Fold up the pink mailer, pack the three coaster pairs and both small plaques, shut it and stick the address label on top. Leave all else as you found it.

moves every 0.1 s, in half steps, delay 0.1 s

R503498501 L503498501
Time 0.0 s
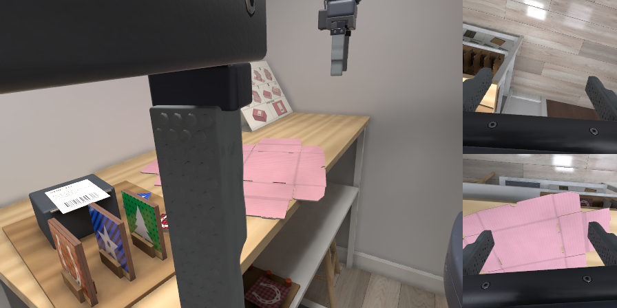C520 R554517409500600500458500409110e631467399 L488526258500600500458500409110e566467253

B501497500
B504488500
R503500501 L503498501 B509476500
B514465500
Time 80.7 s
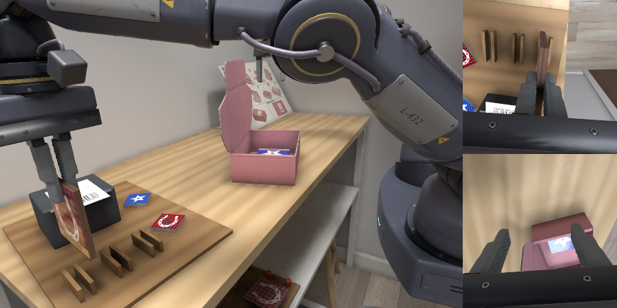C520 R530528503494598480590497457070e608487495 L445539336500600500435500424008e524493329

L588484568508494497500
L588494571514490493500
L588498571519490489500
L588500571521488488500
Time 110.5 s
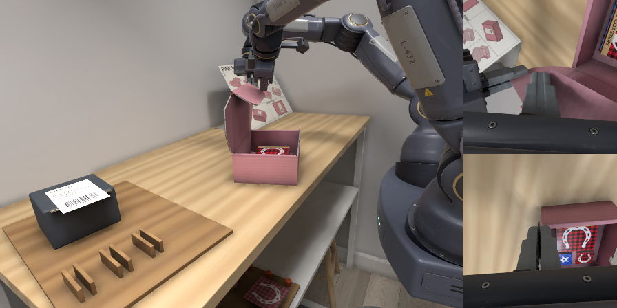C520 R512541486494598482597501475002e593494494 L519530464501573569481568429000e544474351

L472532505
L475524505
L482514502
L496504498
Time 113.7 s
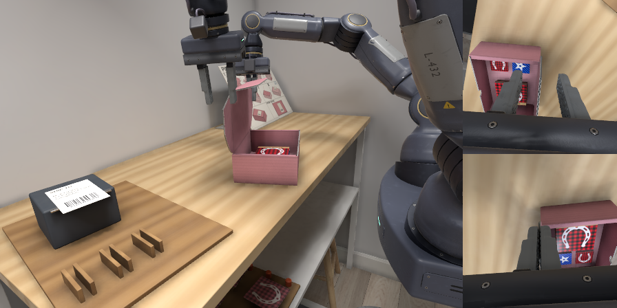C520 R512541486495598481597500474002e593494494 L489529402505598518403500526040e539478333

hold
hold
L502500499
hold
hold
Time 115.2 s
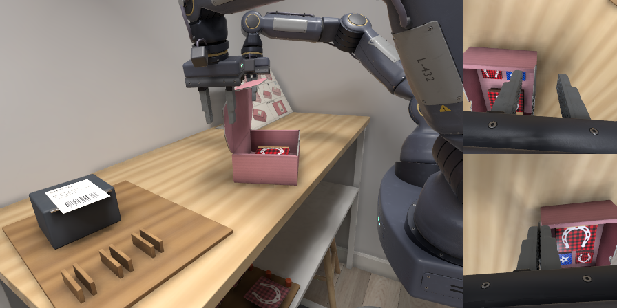C520 R512541486495598481597500474002e593494494 L490540404505598519403500526040e537479333

hold
L503496498500500500460
hold
hold
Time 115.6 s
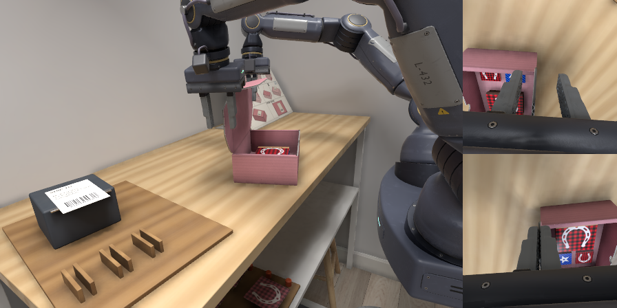C520 R512541486495598481597500474002e592494494 L490541405505598519403500526040e537480333

hold
hold
hold
hold
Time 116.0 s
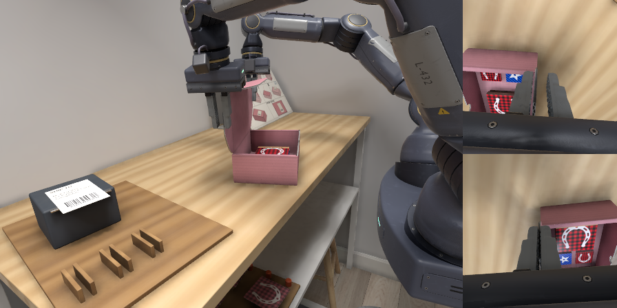C520 R512541486495598481597500474002e593494494 L490541405505598519403500526009e537480333

hold
hold
hold
R513500494500524500500 L513500498500476500500
R525500490500548500500 L527500496500452500500
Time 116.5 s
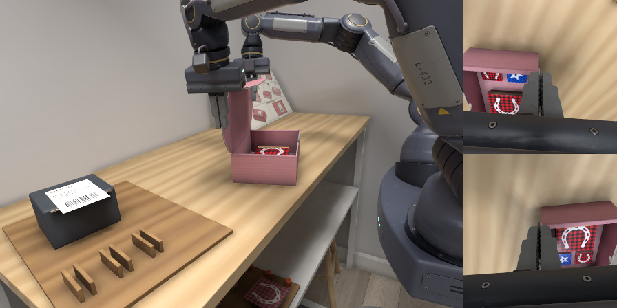C520 R512541486495598481596500473002e593494494 L490541405505598519403500525002e537480333

R532500483501562502500 L535500498501438502500
R531500478500564500500 L536500502500434500500
R531498474499570498500 L539498507499430498500
R526498470501570497500 L540498512499428498500
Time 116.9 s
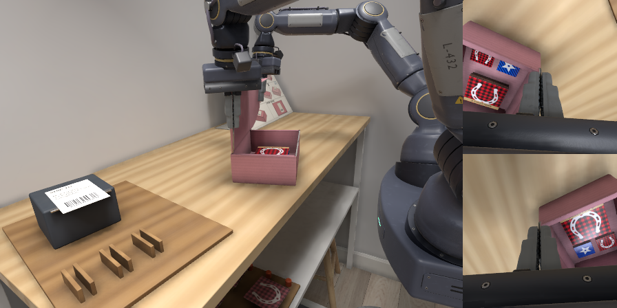C520 R519541482486598486571500429002e605484491 L498541405495598519403500475002e547474331

R522498465502572499500 L539500517500426500500
R518498463500572500500 L535500519500428500500
R516498463500570500500 L531500525500430500500
R510498462500568500500 L528500527500430500500
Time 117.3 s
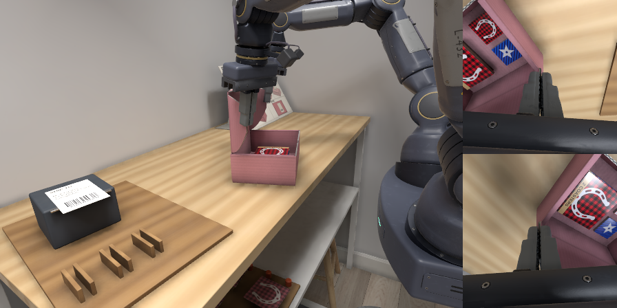C520 R522541476482598494532500405002e611479486 L504541408487598515424500435002e551471332

R506500462501566502500e502484479 L525500529501434502500
R504502463501562504500 L524502527502438503500
R506504467501556509500 L523504526504444509500
R508508470501548516500 L524510520507452514500
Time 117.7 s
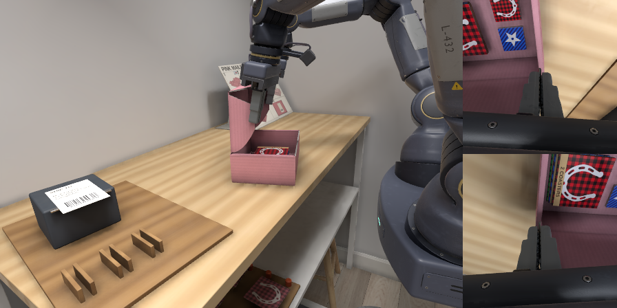C520 R523541469479598503486500401002e613474481 L509541414480598508462500407002e552470338

R517516479505530528500 L526518509511470526500
R523524487509510538500 L528524498511490536500
R527530494514500541500 L528530491509502542500
R525532497515498543500 L523532491511504544500
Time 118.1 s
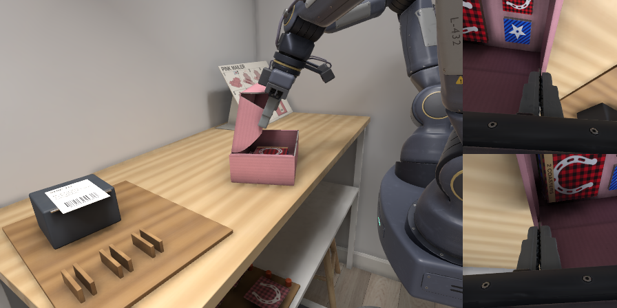C520 R527545465459590512470499405002e622470475 L513545415458590510479501402002e557468338

R523530499514496539500 L520532491508504540500
R516526499513496530500 L516526491505504533500
R513522498511496526500 L512524492505504528514
R511514498507496517500 L508516494502504518500
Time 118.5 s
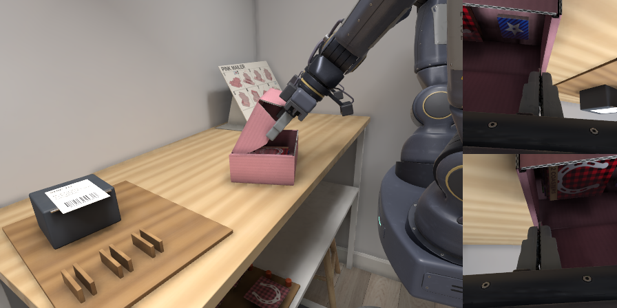C520 R531552465434573518473499404002e634467469 L517552414434573518475500403002e561466338

hold
hold
L503496498
L529484490
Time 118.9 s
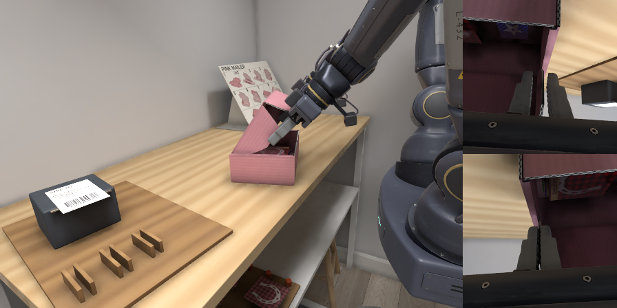C520 R531553465432571518474500403002e635467469 L518553413432571518474500404016e561466339

L557472480
L545468467501500502500
L512470453502500499484
L482470456501500487500
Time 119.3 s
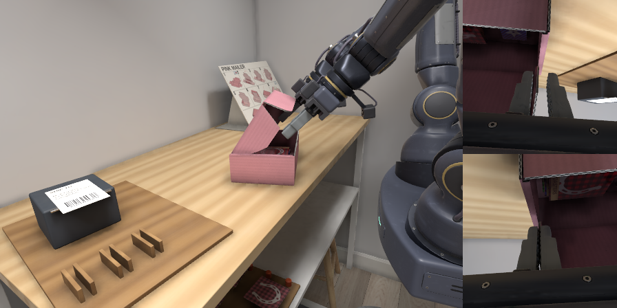C520 R531553465432571518474500403002e634467469 L525547407432571519474500404016e569466329

L466466472502502474500
L458464492505504468500
L453462506506506467500
L451462514505508465500
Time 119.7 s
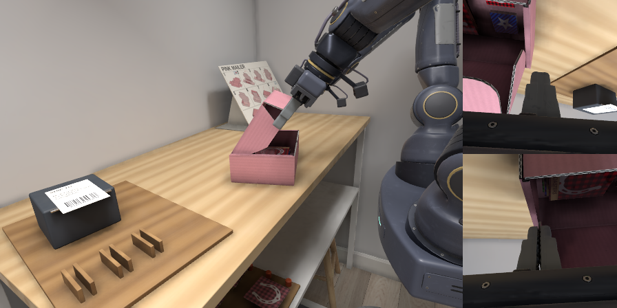C520 R531553465432571518474500403002e634467469 L517540404448583522472509404000e574467322

L453464516505508465500
L456468521505506465500
L458472527505506465500
L471484539503506466500
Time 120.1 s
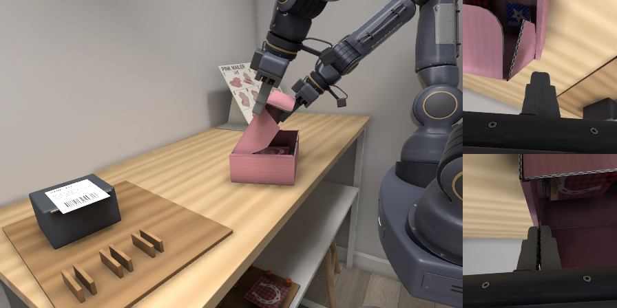C520 R531553465432571518474500403002e635467469 L507534409472592528471519406000e566466328

L486498551505506465500
L498506560505506465500
L502510559506506467500
L505512557504504471500e437524546
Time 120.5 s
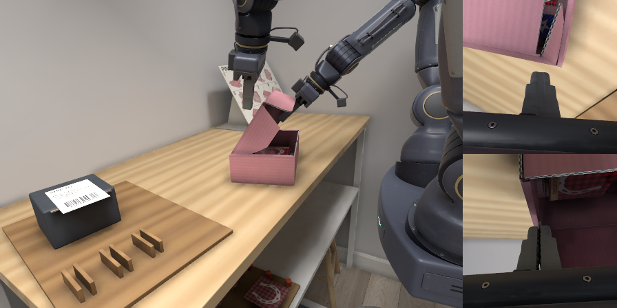C520 R531553465432571518474500403002e635467469 L505534420497595532474530408000e553469339

L507516556505504475500
L516522545503502486500
L526526531501502494500
L522520514
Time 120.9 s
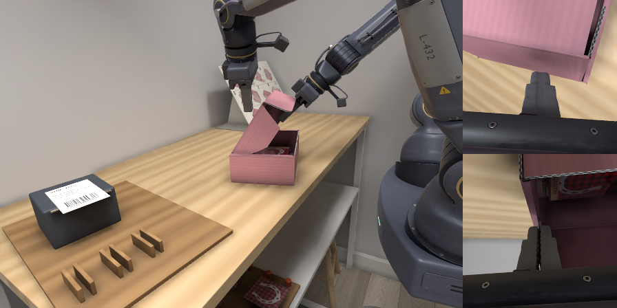C520 R531553465432571518474500403002e635467469 L507538429509594533476534409000e545472345

L509508503
hold
hold
R501500497500500500514
hold
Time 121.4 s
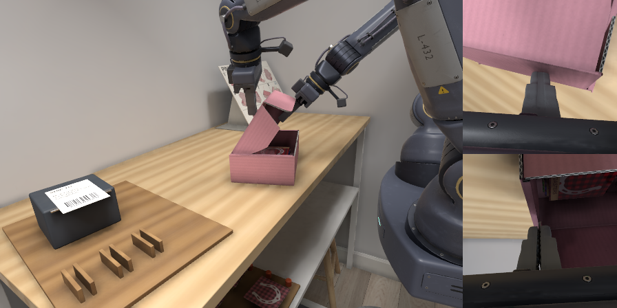C520 R531553465432571518474500403002e635467469 L509540430509594533475534409000e545472346

hold
hold
hold
hold
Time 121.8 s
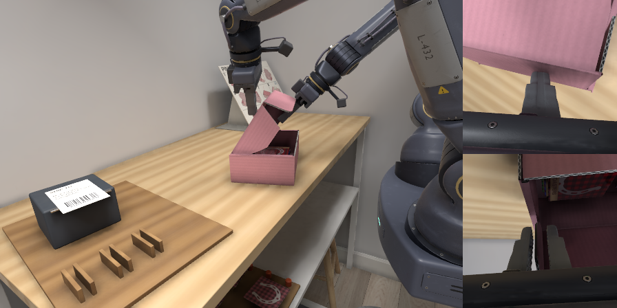C520 R531553465432571518474500403016e634467469 L509540430509594533475534409000e545472346

R517490496
R545476488
R566470479496500498500 L506502498
R564474473487500492500e578506466 L508504497
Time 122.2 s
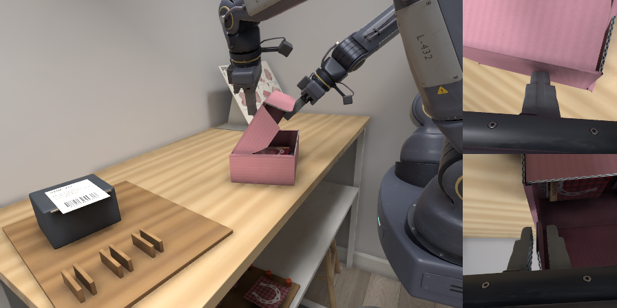C520 R537550463432571518474500403016e640467466 L509540430509594533475534409000e545472346

R553480471479500488500e565512485 L509506496
R546482464474498487484e550516499 L511508498
R540478441465496481500 L515514494
R526474421460494477500 L522518492
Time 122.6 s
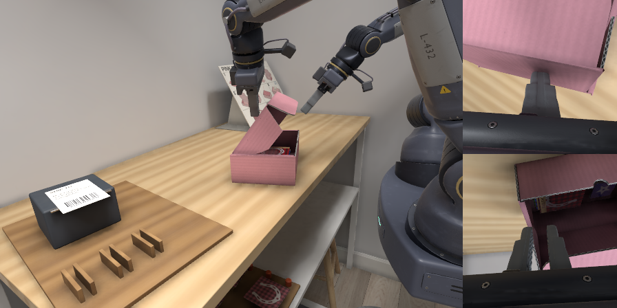C520 R549545455440580503474484405016e656469462 L511541430509594533475534409000e546472345

R487490429471494483500 L522520492
R456514450 L518520495
R456538479 L514516495
R472548495 L509512496
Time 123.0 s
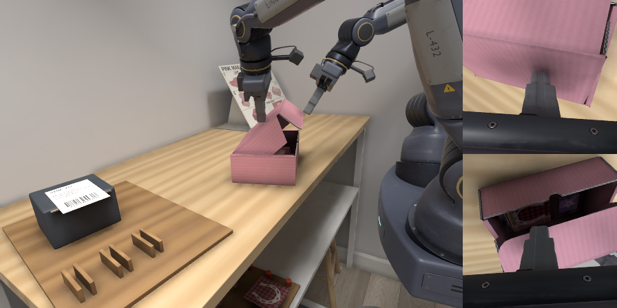C520 R543547444446584492475475407000e645467465 L514545429509594533475534409000e548471344

R479548505 L509512496
R476544507 L509512496
R482536505 L509516496
R496528501 L512520496
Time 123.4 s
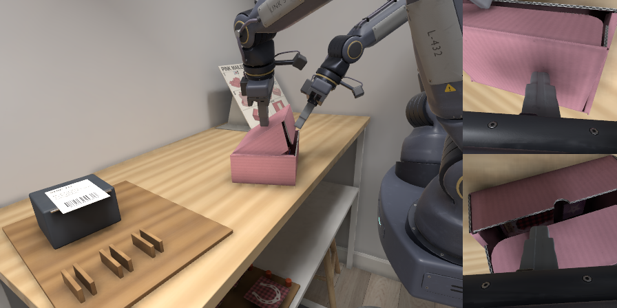C520 R539557445446584491475474407000e635466466 L516548428509594533475534409000e548471343

R506512498 L514522495
R511504498 L511522495
L508514497
R503500498
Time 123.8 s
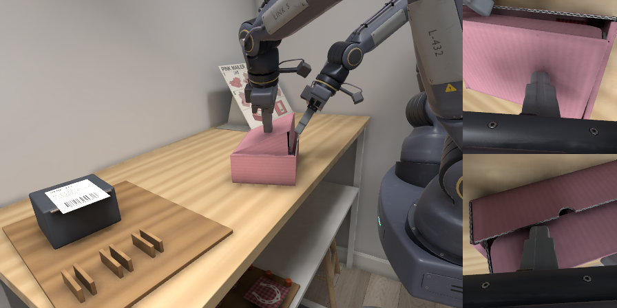C520 R540558445446584491475474407000e635466466 L518552428509594533476534409000e548471343

hold
hold
R523484509 L505512497
R544470521501500497500 L508524497
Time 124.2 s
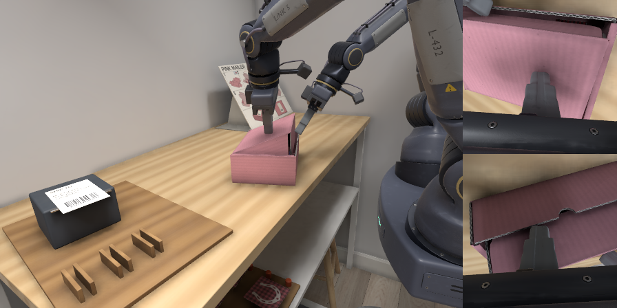C520 R541558446446584492475474407000e638466466 L518552428509594533476534409000e548471343

R539460543502498489500 L509530496
R521462563503496476500 L508528497
R509460574501494470500 L505528497
R509462574503494469500 L503526498
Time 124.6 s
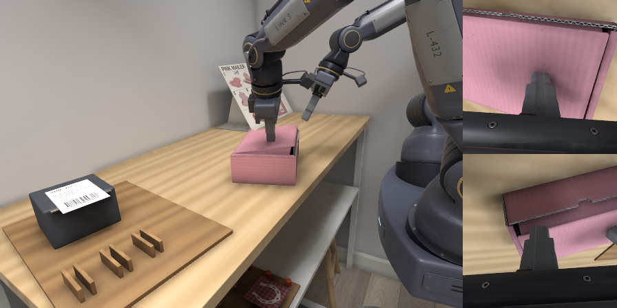C520 R547551456455589492474478406000e645467464 L520558428509594533476534409000e547472344

R511460575503494469500 L501522497
R510464571504494471500 L501516497
R507476546504496481500
L501504497
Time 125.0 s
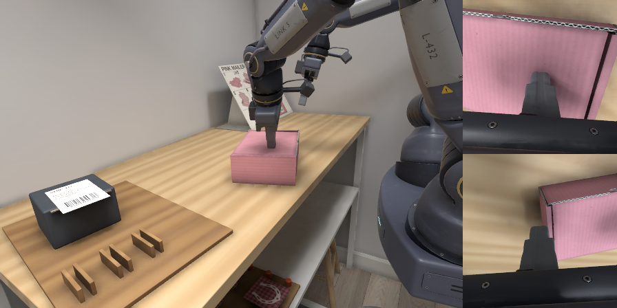C520 R548543471475596492475485404000e639467466 L520561427509594533475534409000e546472345

hold
R502500499
R501500504498500501500 L501500497
R499500534492500498500 L499478491
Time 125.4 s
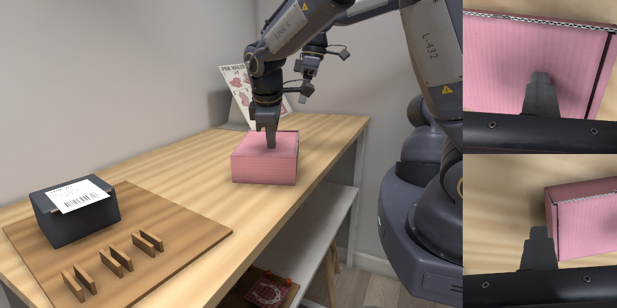C520 R549543472476597492475486404000e638467466 L520561427509594533475535409000e546472345

R499500566483500497500 L496452483
R500498585481498496500 L492434481499508506500
R502498581481498496500 L489436476498518511500
R502498552 L478446469496528515500
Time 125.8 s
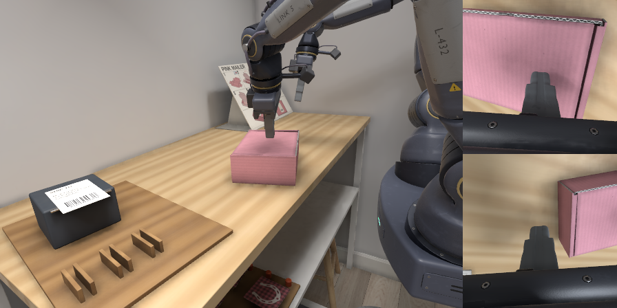C520 R548543485479596481475476406000e633467468 L518552424508594532471533410000e549471341

L467460462495534518540
R501498497500500500500 L457474459495538521540
L451482456495538521540
L448490456493538522540
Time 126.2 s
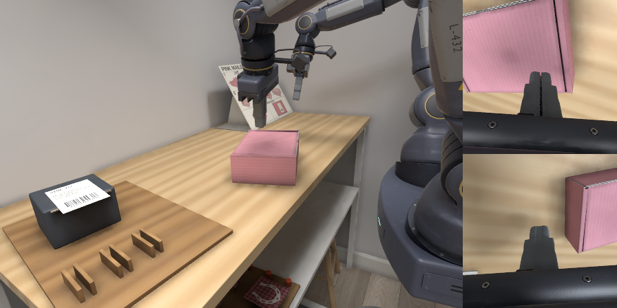C520 R548543490480595477475473407000e629468471 L509544415502596527443523421015e552470337

L449494457493538522535
L449496457495538521500
L446496457495538521500
L446496457496538522500
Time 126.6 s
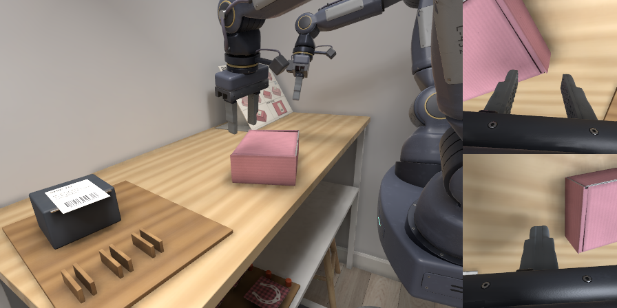C520 R548543490480595477475473407000e629468471 L500543408495597524423512437050e552470335

L447494459494538523500
L448494456493538522500
L448494456493540522500
L448496456495538521500
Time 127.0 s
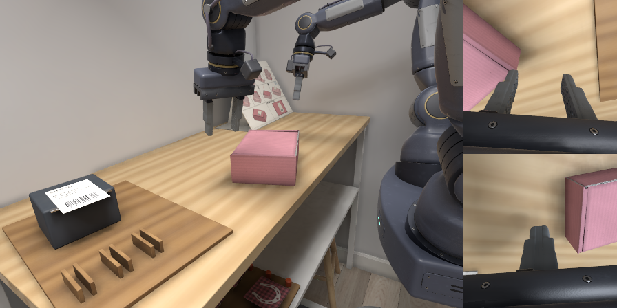C520 R548543490480595477475473407000e629468471 L487542398486596522407495464050e551471332

L448494456496538522500
L447496459496538522500
L450496459493538522500
L450496459493538522500
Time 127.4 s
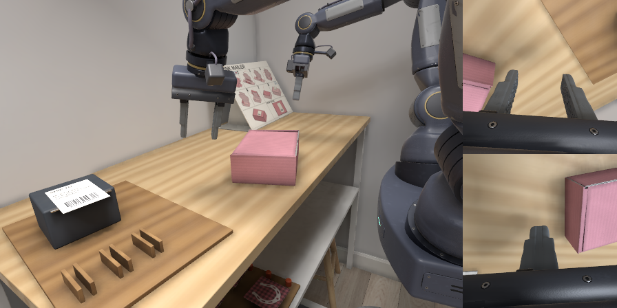C520 R548543490480595477475473407000e629468471 L476542389478595524403479491050e551472329

L449494457495538521500
L446494457495538521500
L446496457496538522500
L449496457496538522500
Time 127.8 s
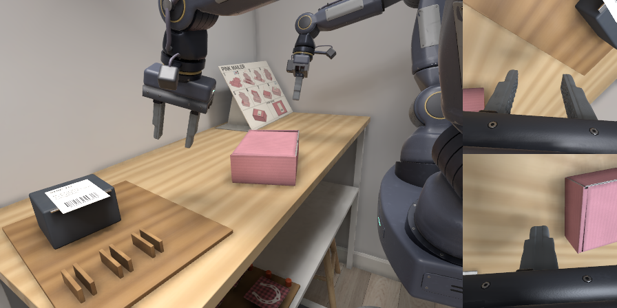C520 R548543490480595477475473407000e629468471 L465541380471592527408465518050e549474326

L449494457494538523500
L448494456493538522500
L449496457495538521500
L449494457495538521500
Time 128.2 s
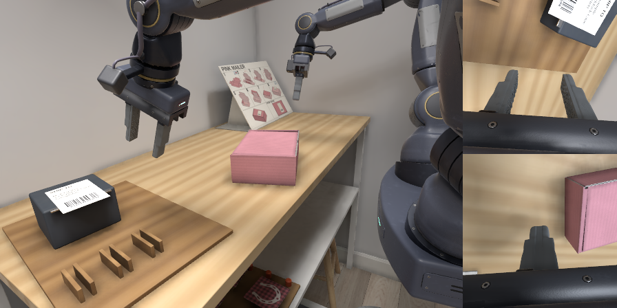C520 R548543490480595477475473407000e629468471 L454540371465588532423454544050e546477322

L447494459495538521500
L447496459497528517500
L449500457498516511500
L449508457499508506500
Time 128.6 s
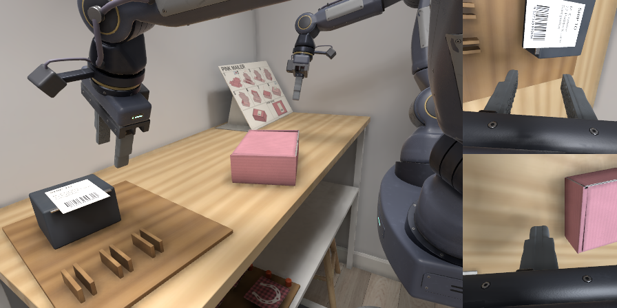C520 R548543490480595477475473407000e629468471 L444540364463585537438448558050e541481319

L456518465
L470538474e470532489
L488550489e482524488
L499536498
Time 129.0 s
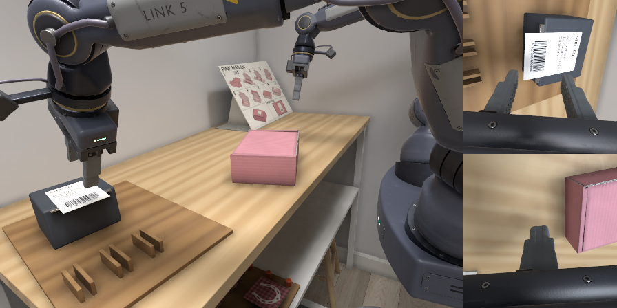C520 R548543489480595477475473407000e629468471 L436547357463585538440447560050e533489316

hold
L503500501
hold
L501502502
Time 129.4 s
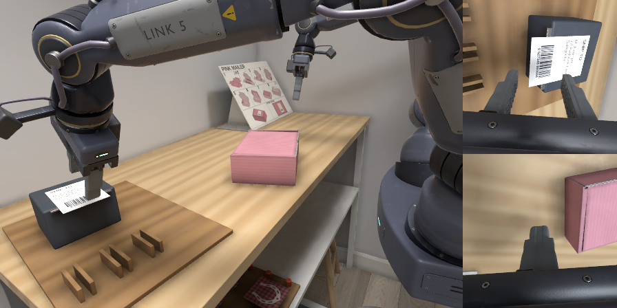C520 R548543489480595477475473407000e629468471 L436549357463585538440447560050e533489316

L489528512
L478554525
L475556527
L480538524
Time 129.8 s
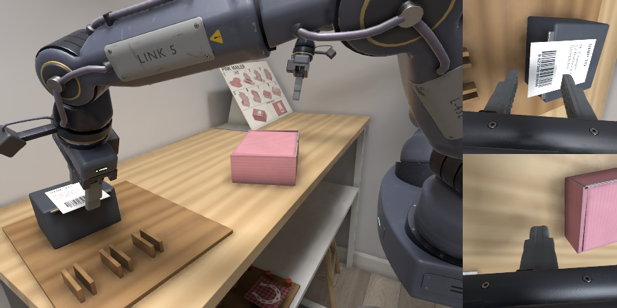C520 R548543490480595477475473407000e629468471 L432558361463585538440447560050e528494318

L482514520
L485494517500500500485
L494478509
L504468499
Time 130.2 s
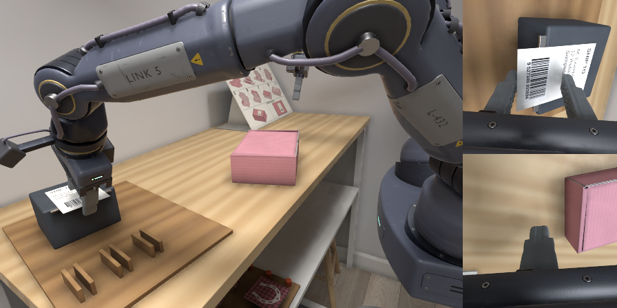C520 R548543489480595477475473407000e629468471 L428558364463585538440447560050e525496320

L507476495
L505488497
hold
L503498501500500500465
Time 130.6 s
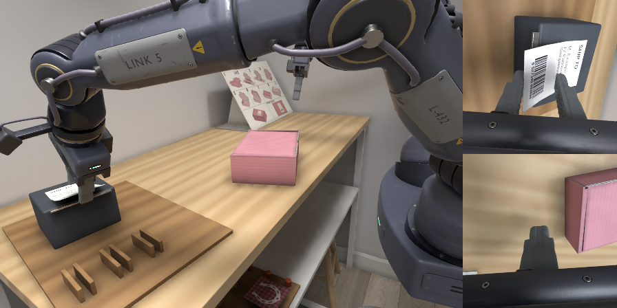C520 R548543489480595477475473407000e629468470 L429555364463585538440447560035e526495320

hold
hold
hold
hold
